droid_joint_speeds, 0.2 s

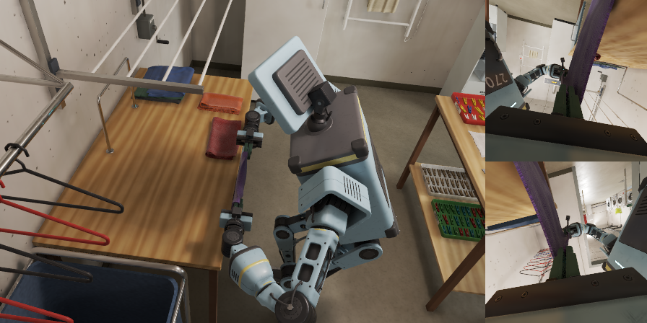R joints 62 70 -55 128 148 -37 90, 358 -123 923, 0 99 -13, -100 0 0, 4. L joints 60 70 -55 128 147 -37 90, 359 125 914, 0 -99 -15, 100 0 1, 3. Torso joints 371. Base. Camera 303 1046 1994, 4 -73 -69, -99 -12 6

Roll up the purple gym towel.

[0.01, -0.04, 0.01, -0.10, 0.02, -0.07, -0.01, 0.95, 0.07, -0.07, -0.04, -0.07, -0.06, -0.02, 0.08, 0.98, 0.000, 0.125, 0.004, 0.00]
